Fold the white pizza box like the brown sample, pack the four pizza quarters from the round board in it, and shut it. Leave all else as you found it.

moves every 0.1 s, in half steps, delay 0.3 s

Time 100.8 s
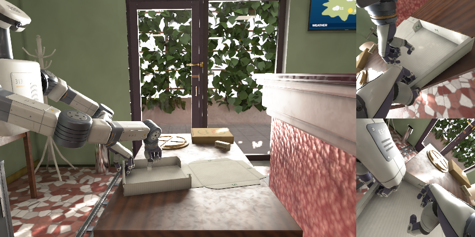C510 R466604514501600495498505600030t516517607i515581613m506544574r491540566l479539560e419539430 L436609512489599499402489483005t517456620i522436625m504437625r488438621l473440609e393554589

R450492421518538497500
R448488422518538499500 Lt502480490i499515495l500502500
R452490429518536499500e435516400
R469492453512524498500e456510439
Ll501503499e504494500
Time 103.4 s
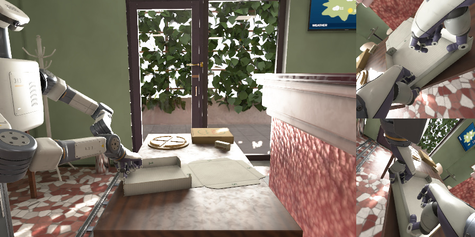C510 R450601487508598515545483588028t516518606i516577608m506544574r491540566l479539560e403544384 L436609512490599499402490484004t517455620i522436626m504436626r488438622l473440610e393553589

Rt500498501
hold
Rt500497502
hold
R500524500t500496502
R500492500
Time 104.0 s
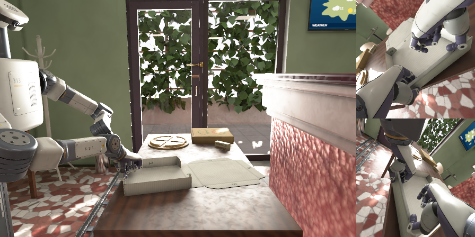C510 R450602487508599514545484588027t516519606i516577608m506544574r491540566l479539560e404544385 L436609512490599499402490484004t517455620i522435626m504435627r487437622l473440610e393553589

R520476509502496500500 L498502502
R553480520498488500500t500497501 L488502502
R581492530494484502500t500501499 L478502501
R591506535490482504500t500502499 L476502501
R591508535488482504500 L476502501
R591508535488480504500 L476502501
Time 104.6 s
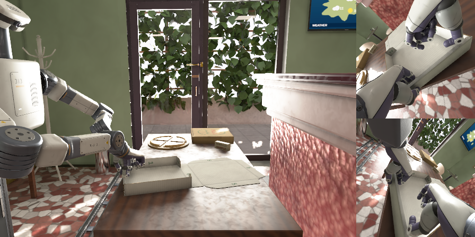C510 R454599488507599513542485590030t516515608i516577608m506544574r491540566l479539560e407541387 L435609512489599499402489484004t517455620i522435626m504436627r487437622l473440610e393553590

R587506532488480504500 L476502499
R581506530490482502500 L478502499
R569514522490486502500 L482502501
R546542503 L488502502
R520566485
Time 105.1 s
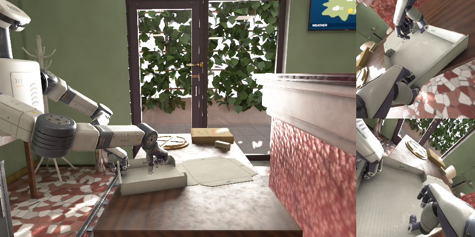C510 R477601496501600504527496596028t516517607i516577608m506544574r491540566l479539560e418538412 L429609512490599499402489484004t517454620i521434626m504436627r487438622l473441610e391554591

R509558470
R503526472 L498502506500502502500
R480504483500508498500 L489502532500516502500t502478487i499517495m500506498r501505498l502501499
R454504491498514500500e494504414 L480502561500532500500
R436502500500518500500t498498500e495498412 L478500577500540500500e445432588
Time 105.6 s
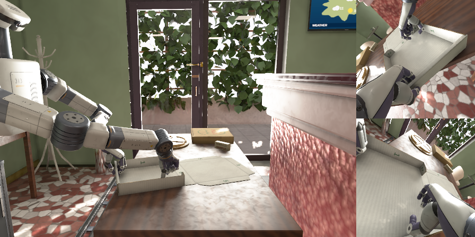C510 R486611497499600500521500598028t516517607i516577608m506544574r491540566l479539560e418541431 L427609513490599499402489484004t517454620i521434626m504436627r487438622l473441610e390555591

R434500504500518500500e494492428 L482500582500540500500e442424586
R436500508500518500500e494490442 L490500580500540502500r500504499l500500499
R438502508500518500500t498497500e495490454 L496502578500542502500
R440500510500518500500t498497500e495490464 L502500574500542500500l499499500
R442500514502518502500t498497500e495494474 L506502574500542500500
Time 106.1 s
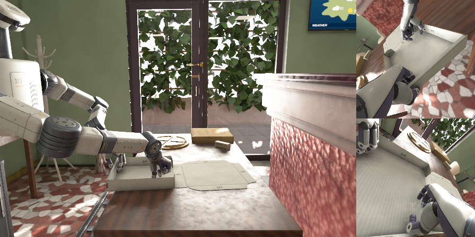C510 R476611496500600500531500595027t517518607i516577608m506544574r491540566l479539560e417541415 L423609525490599501401490508004t518454620i521434626m504436627r488438622l474441609e380543606

R443500518502518502500 L512502572500542502500
R445502520500518502500 L520502571500542502500
R447502523500518500500 L528502567500542500500
R451502525500518500500 L534502565500542500500
R453502525500518500500t500499499 L538502561500540500500
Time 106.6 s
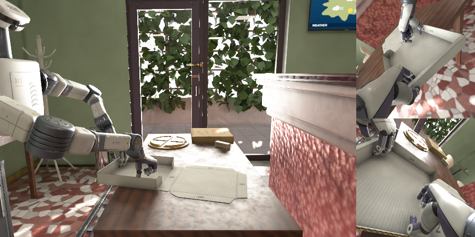C510 R461611499500600500546500589029t515516607i516577608m506544574r491540566l479539560e416539407 L423609543490599505410489542004t518454619i521434626m504436627r487439622l473440609e368527618

R455502527500520500500 L544502559500540500500t501478488r501505498l499500500
R459500527500520500500 L547502551500540500500
R463500529500520500500t500499499 L553502546500542500500
R467500531500518500500t501499499e495522524 L557502538502542500500
R469500531500518500500e495520528 L561502532502542500500
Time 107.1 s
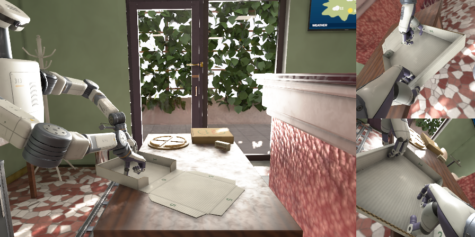C510 R449611505500600500560500580029t515517607i516577608m506544574r491540566l479539560e413545407 L431609558492599508430489571004t518454619i521434626m504436627r488439622l473440609e365520621

R473502529500518500500e495520530 L563502524500542500500
R477502529500520500500 L566502516500542500500
R481502529500520500500 L568502508500542500500
R483500530500520500500 L568502502502542500500
R487500528500518500500 L570502496502542500500
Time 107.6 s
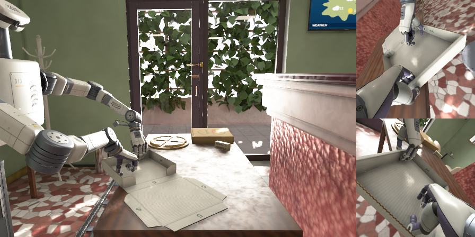C510 R441611511500600500571500570028t516517606i516577608m506544574r491540566l479539560e411551413 L442609566495599510456489589004t518454620i521434626m504436627r488439622l472440609e374523617

R489500526500518500500 L570502490502542500500
R493500524500520500500 L569502482500542500500
R495492522500518500500 L565502478500538498500e574512430
R502462510500512500500 L542502483502524498500
R504434494500506498500e518474495
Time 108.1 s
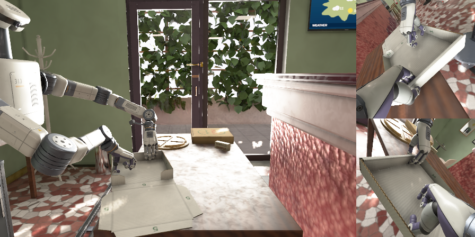C510 R437611519500600500583500556028t516517606i516577608m506544574r491540566l479539560e410556422 L460609567498599510494490599004t518454620i521434626m504436626r488439622l472440609e390529606

R495444462502508494500e509482462 Lt500478487i499517495r500504499l500501500
R480476431502514488500t500499500e492502436
R465502403505520482500t500499500e472522415
R459508389505524480500t500501500e461526407
R457510385505526480500t500501500e453524405 L504502500
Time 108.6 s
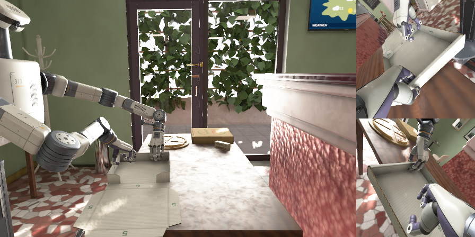C510 R437601519502600501588498547028t516517606i516577608m506544574r491540566l479539560e411554423 L468609564501599510512490599004t518454620i521434626m504436626r488439622l472440609e400531597

R457512387505526480500e449520407
R457512387505524480500e443518410
R457512387505524480500e439512410
R457512387505524480500e434506414
R457514387505526478500e430500416
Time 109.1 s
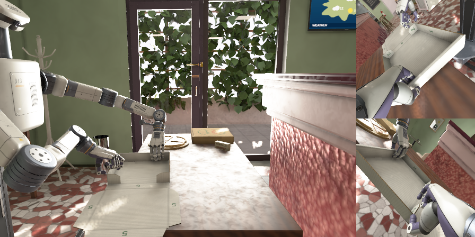C510 R428602493519598503594481529028t516518607i516577608m506544574r491540566l479539560e401559401 L468609564501599510512489599004t518454620i521434627m504436627r488439622l472441609e400531597

R457512387505526478500e426496420
R461512397505522480500e432490428
R476508435502514488500
hold
hold
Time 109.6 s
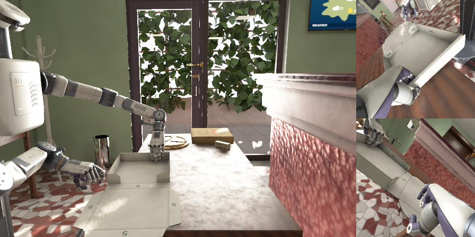C510 R418605465537593502593463507028t516518607i516577608m506544574r491540566l479539560e385560379 L468609564501599510512489599004t517454620i521434627m504436627r488439622l472441609e400531597

hold
hold
hold
hold
R502500500
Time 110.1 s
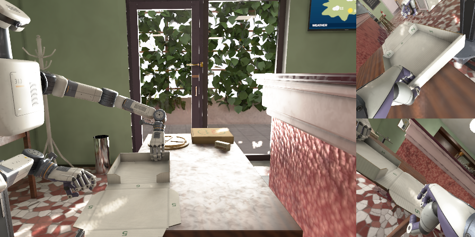C510 R415606456542591501591458501028t516518607i516577608m506544574r491540566l479539560e379560373 L468609564501599510512490599004t517454620i521434627m504436627r488439622l472441609e400531597

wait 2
R504502498
R518502491500496500500 Lt500479487i499517495r501505498l500501500
R532506483500492500500
R528538485500492500500
R516570492e496504502
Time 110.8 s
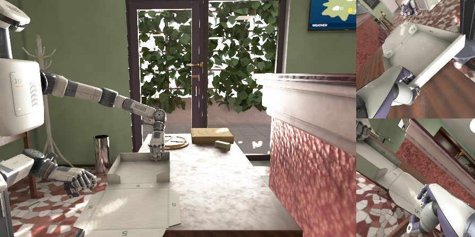C510 R415606456542591501591458501028t516518607i516577608m506544574r491540566l479539560e379559373 L468609564501599511512489599004t517454620i521434627m504436627r488439622l472441609e400531597

R512568500
R522538503
R538512501
R548500501500500504500
R544500499498496514500
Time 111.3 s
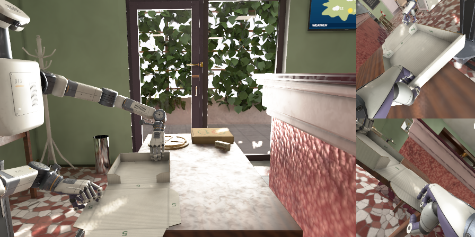C510 R421616454542591502591458505028t516518607i516577608m506544574r491540566l479539560e379558371 L468609564501599511512489599004t517454619i521434627m504436627r488439622l472442609e400531597

R526500499497494528500
R510502496497494536500e528464489 Lt500479488l501501500
R502504496497496542500t500499500
R500506498497498544500
R498508498497500546500i499501503
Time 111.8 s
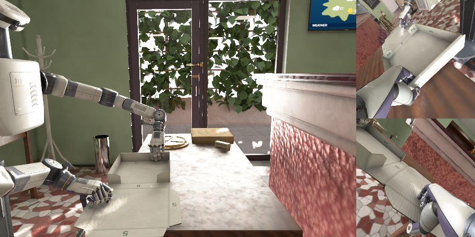C510 R429617454531595502595469508028t516517607i516576606m506544574r491540566l479539560e383555372 L468609564501599511512489599004t517454619i521434627m504436627r488439622l472442609e400531597

R496508500497502548500t499501499i499502505
R494508500495504550500e538474515
R494508500495506550500t499502498i499502507e539474519
R494510500495504550500t499503497i499503507
R494510496495492548500i498504508
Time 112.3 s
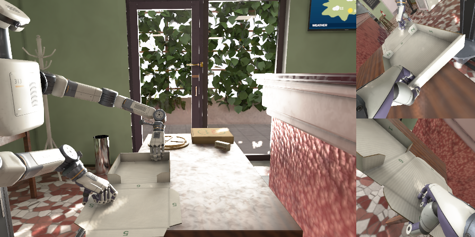C510 R429616454499600501600501508029t517515608i517576603m506544574r491540566l479539560e390547371 L468609564501599511512489599004t517454619i521434627m504436627r488439622l473442609e400531597

R492510490495476542500t500503496i498505509
R494512486493466536500i498506509
R494516484491460530500t498503496i498506508
R495518482491458524500t497502496
R495520478491456522500t496502496
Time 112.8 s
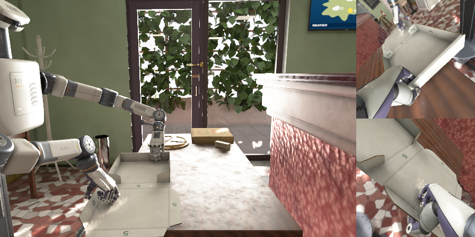C510 R429613453471596496594529514028t518516608i516575606m506544574r491540566l479539560e396540373 L468609564501599511512489599004t517454619i521434627m504436627r488439622l473442609e400531597

R499522476491456522500i499506505
R501522476489456522500t495501497i499506505
R501522474489456518500
R501522472490456516500t495500497i499507504e516486510
R503524472490456512500t494499498
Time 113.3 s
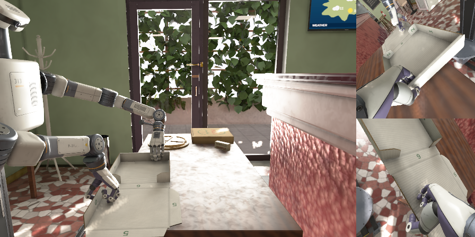C510 R430611451465592481581540544026t518519606i516575609m506544574r491540566l479539560e399535373 L468609564501599510512490599004t517454619i521434627m504436627r488439622l473442609e400531597

R507524472492456510500i499506503
R507526470494458508500t494498498
R509528470498458506500
R511530470500458502500t495498498i499506502
R511532470504458498500
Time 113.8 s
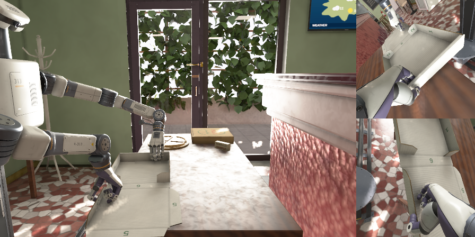C510 R432611448472590466558544568027t517519606i516577609m506544574r491540566l479539560e402532374 L468609564501599510512490599004t517454619i521434627m504436627r488439622l473442609e400531597

R511534470508460496500
R511534472510468496500t494498498i499505503
R505530478498492504500i499504503
R498526484486516510500
R490522492478532513500
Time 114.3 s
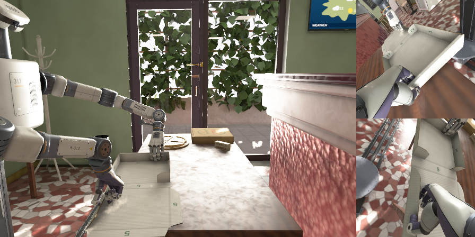C510 R434612446488594467534535587028t516518606i516578608m506544574r491540566l479539560e400531371 L468609564501599510512490599004t517454619i521434627m504436627r488439622l473442609e400531597

R488522494476538513500i499503503e521504525
R486522496480540511500t499498498i499502503e517506523
R486522496486542510500t500499498e510510516
R484524496490542510500t501499498e504514510
R484522498490544508500
